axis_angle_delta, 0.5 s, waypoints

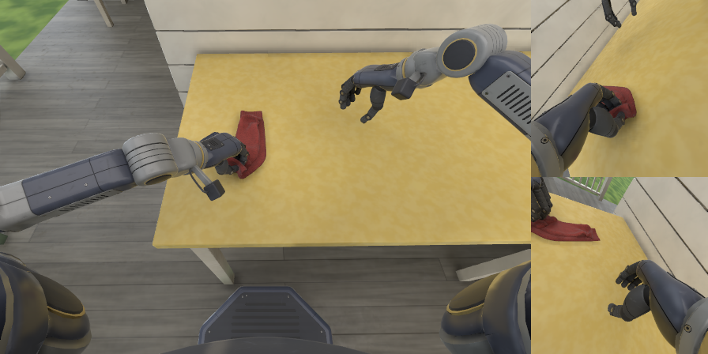R 544 -215 903, 5 5 -100, 76 65 7, 43, tips 15 18 125, 21 76 125, 4 76 126, -12 77 121, -28 78 109. L 436 74 818, 15 -12 -98, -76 63 -19, 1, tips 17 -47 117, 20 -63 123, 4 -63 123, -13 -66 121, -27 -69 110. Base. Head 0 58. Camera 102 0 1312, 53 0 -85, 0 -100 0

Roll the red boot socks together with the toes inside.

right position: 0.0 0.0 0.0; gripper: 4.4; thumb: 0.0 0.0 0.0; index: 0.0 0.0 0.0; middle: 0.0 -0.1 0.0; ring: 0.0 0.0 0.0; little: 0.0 -0.1 0.0
left position: 0.4 -0.3 -0.1; rotation: -0.64 -0.77 0.00 3.4; gripper: 0.0; thumb: 0.0 -1.1 -0.3; index: 0.0 1.6 -0.4; middle: 0.1 0.8 -0.1; ring: 0.0 0.9 0.0; little: 0.0 0.9 -0.1
base: 0.0 0.0 0.0
head: -0.1 0.0
